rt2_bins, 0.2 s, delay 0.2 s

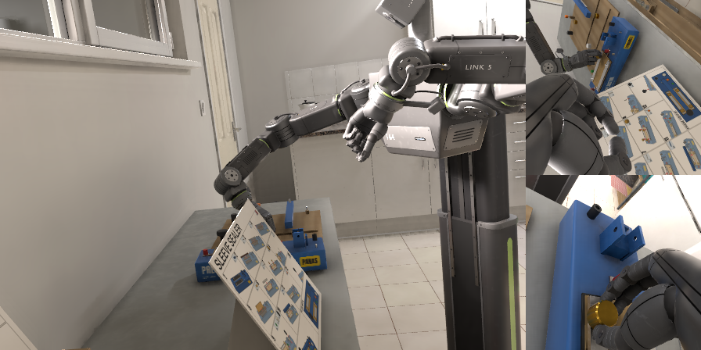R 458 -263 85, 0 0 -100, -53 85 0, 16, tips 11 24 104, 20 55 105, 5 52 104, -8 34 53, -17 33 48. L 471 268 368, 57 -2 -82, 34 92 21, 0, tips 15 -31 91, 16 -48 92, 6 -37 62, -8 -34 56, -18 -33 50. Base. Camera 1009 1031 535, -40 -90 -18, -90 42 -13

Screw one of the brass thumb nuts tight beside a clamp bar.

0 129 128 128 129 128 97 254 128 128 128 128 128 128 128 128 128 128 128 127 128 128 127 128 128 128 128 128 128 255 128 128 128 128 128 128 128 128 128 128 128 128 128 128 128 128 128 128
